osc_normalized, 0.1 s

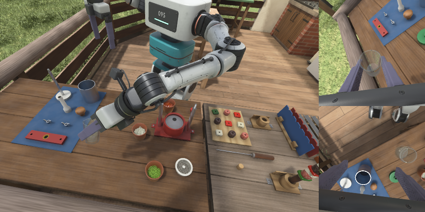R 422 -126 333, 0 0 -100, 0 100 0, 128. L 724 261 269, 51 -49 -70, -86 -27 -43, 47. Base. Camera 764 568 670, -51 -44 -74, -70 71 6

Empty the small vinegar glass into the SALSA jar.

[0.000, 0.000, 0.000, 0.000, 0.000, 0.000, -1.00, 0.018, 0.016, -0.152, -0.070, 0.052, 0.134, 0.50, 0.000, 0.000, 0.000]
